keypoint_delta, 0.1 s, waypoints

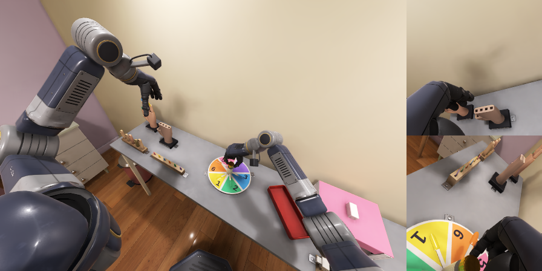R 140 562 395, 0 100 0, -89 0 46, 13, tips 17 28 124, 15 67 126, 7 45 63, -10 43 56, -22 41 51. L -187 260 448, 0 100 0, -14 0 -99, 96, tips 15 12 123, 21 -106 124, 4 -106 125, -13 -107 122, -28 -104 102. Base. Camera 655, 0 68 73, 100 0 0

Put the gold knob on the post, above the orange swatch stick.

R500500500484500499518500501t499510497i501490498m500500500r500500500l500500500 L501500499500499501500499501 B500501500
